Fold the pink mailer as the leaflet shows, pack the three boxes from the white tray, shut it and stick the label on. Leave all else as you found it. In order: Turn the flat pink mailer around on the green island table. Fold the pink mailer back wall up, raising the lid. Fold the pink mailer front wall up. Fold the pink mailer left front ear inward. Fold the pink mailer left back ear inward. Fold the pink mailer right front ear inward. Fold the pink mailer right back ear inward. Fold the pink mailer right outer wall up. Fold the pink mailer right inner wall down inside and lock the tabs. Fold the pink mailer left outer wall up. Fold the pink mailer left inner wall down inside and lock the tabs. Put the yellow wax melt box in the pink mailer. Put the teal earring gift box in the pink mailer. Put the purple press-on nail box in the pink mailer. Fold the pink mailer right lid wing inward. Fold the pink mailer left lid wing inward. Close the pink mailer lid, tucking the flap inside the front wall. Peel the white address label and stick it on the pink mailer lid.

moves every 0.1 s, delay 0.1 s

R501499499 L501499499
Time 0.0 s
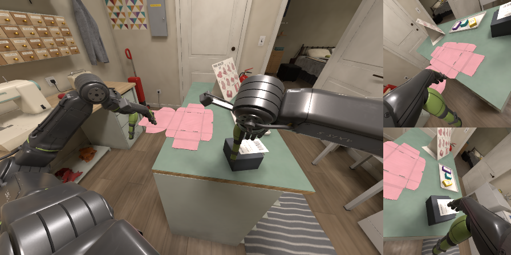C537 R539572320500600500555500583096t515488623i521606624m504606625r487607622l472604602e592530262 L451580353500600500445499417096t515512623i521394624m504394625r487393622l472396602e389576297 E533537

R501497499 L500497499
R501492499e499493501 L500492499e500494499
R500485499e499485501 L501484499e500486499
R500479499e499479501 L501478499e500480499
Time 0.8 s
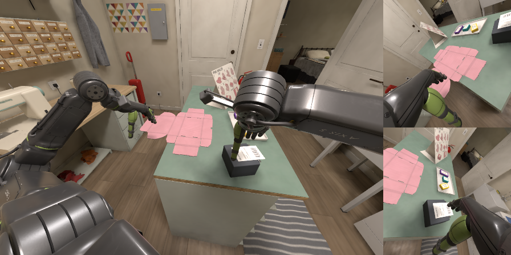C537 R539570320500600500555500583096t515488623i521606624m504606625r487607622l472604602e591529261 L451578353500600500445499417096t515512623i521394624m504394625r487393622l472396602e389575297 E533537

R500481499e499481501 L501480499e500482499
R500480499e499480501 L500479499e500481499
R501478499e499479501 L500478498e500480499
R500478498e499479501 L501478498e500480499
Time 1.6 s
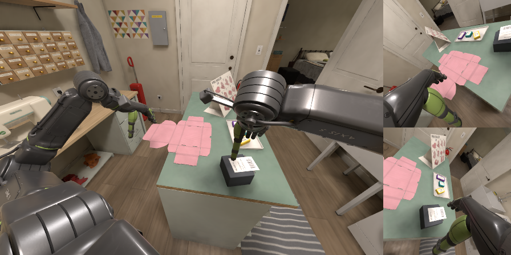C537 R539571320500600500555500583096t515488623i521606624m504606625r487607622l472604602e591531261 L451580353500600500445499417096t515512623i521394624m504394625r487393622l472396602e389576297 E533537

R500492499e499491502 L501492498
hold
R500499498
hold
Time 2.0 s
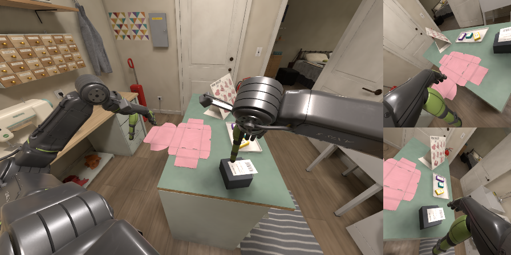C537 R539573320500600500555501583096t515488623i521606624m504606625r487607622l472604602e591531262 L451581353500600499445499417096t515512623i521394624m504394625r487393622l472396602e389576296 E533537

L500498499
hold
R500499498500500501500
R499500498500500503500
R496502496499500506500e502502499
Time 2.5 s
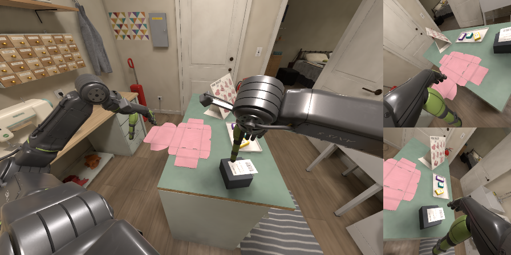C537 R539572320499600500555501583096t515488623i521606624m504606625r487607622l472604602e592531261 L451581353500600500445499417096t515512623i521394624m504394625r487393622l472396602e389576296 E533537

R493505494497500509500e503501498
R490506493496501513500e505504498
R486506491495502518500e508507497
R483505489494502522500e511509495
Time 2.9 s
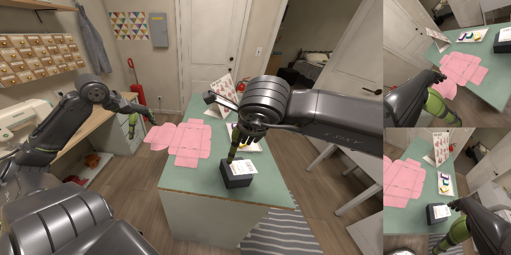C537 R533575317478597494555517582096t515488623i521606624m504606625r487607622l472604602e595533260 L451580353500600500445499417096t515512623i521394624m504394625r487393622l472396602e389576296 E533537

R480503487493503525500e512510494
R478499486492505528500e514511493
R476494485490507532500e516513491 L500498498
R475487484488509535500e516514490
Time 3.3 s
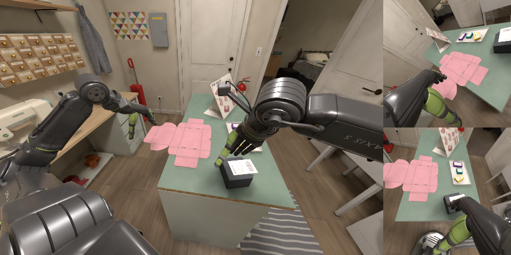C537 R523575313445583487548544576096t515488623i521606624m504606625r487607622l472604602e601538257 L451581353500600500445499417096t515512623i521394624m504394625r487393622l472396602e389576296 E533537

R476480484487511538500e517516488
R479471487485513541500e519516485
R485463491482515544500e519519484
R493456495479517545500e518520483
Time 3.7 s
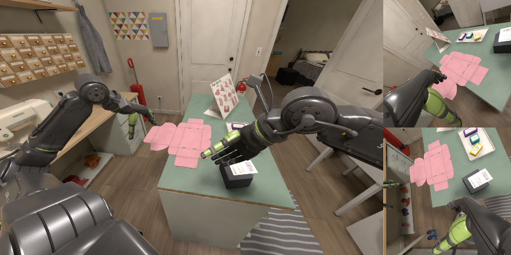C537 R512564307407535489523580556096t515488623i521606624m504606625r487607622l472604602e609545250 L451580353500600500445499417096t515512623i521394624m504394625r487393622l472396602e389576296 E533537

R503450501476519547500e518518480
R516447508474520548500e518519478
R530447514472521549500e517521477
R544452520470522550500e516521474 Le500499500
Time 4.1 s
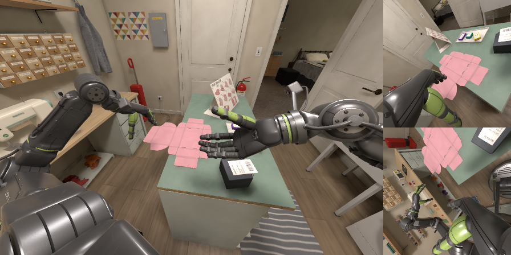C537 R517537312412459524463591520096t515488623i521606624m504606625r487607622l472604602e617553241 L451581353500600500445499417096t515512623i521394624m504394625r487393622l472396602e389576296 E533537

R558461525468523551500e516520472
R569474527467523551500e515520470
R578486526466523550500
R583501524465523550500
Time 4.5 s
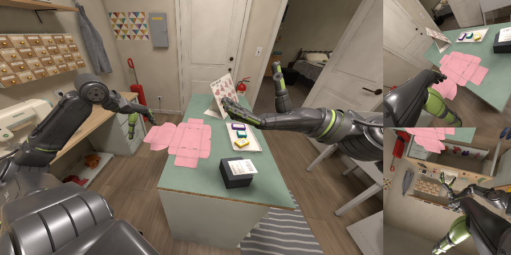C537 R543524324464436568416554507096t515488623i521606624m504606625r487607622l472604602e623559228 L451580353500600500445499417096t515512623i521394624m504394625r487393622l472396602e388576297 E533537

R582511519466522550500
R577521512468521549500
R569527505469521548500e505506479
R558527498471520547500
